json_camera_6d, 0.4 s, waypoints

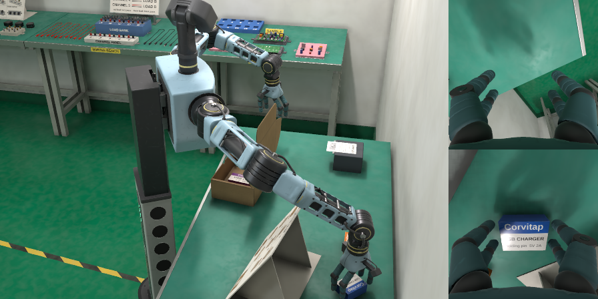R 375 393 1553, 2 85 53, -86 29 -42, 88, tips 19 -52 131, 19 52 131, -19 52 131, -19 -52 131. L 208 -162 2247, 8 81 58, -72 -36 60, 88, tips 19 52 131, 19 -52 131, -19 -52 131, -19 52 131. Base. Camera 1193, -2 -85 -53
{"right": {"position": [0.375, 0.393, 1.553], "rotation": [0.510, 0.449, -0.733, -0.860, 0.285, -0.423], "gripper": 0.088, "thumb": [0.019, -0.052, 0.131], "index": [0.019, 0.052, 0.131], "middle": [-0.019, 0.052, 0.131], "ring": [-0.019, -0.052, 0.131]}, "left": {"position": [0.208, -0.162, 2.247], "rotation": [-0.695, 0.459, -0.554, -0.715, -0.356, 0.602], "gripper": 0.088, "thumb": [0.019, 0.052, 0.131], "index": [0.019, -0.052, 0.131], "middle": [-0.019, -0.052, 0.131], "ring": [-0.019, 0.052, 0.131]}, "base": [0.000, 0.000, 0.000]}

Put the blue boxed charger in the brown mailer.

{"right": {"position": [0.374, 0.403, 1.559], "rotation": [0.511, 0.441, -0.738, -0.859, 0.287, -0.424], "gripper": 0.081, "thumb": [0.019, -0.046, 0.131], "index": [0.019, 0.046, 0.131], "middle": [-0.019, 0.045, 0.131], "ring": [-0.019, -0.046, 0.131]}, "left": {"position": [0.208, -0.161, 2.248], "rotation": [-0.695, 0.459, -0.554, -0.715, -0.356, 0.602], "gripper": 0.088, "thumb": [0.019, 0.052, 0.131], "index": [0.019, -0.052, 0.131], "middle": [-0.019, -0.053, 0.131], "ring": [-0.019, 0.052, 0.131]}, "base": [0.000, 0.000, 0.000]}
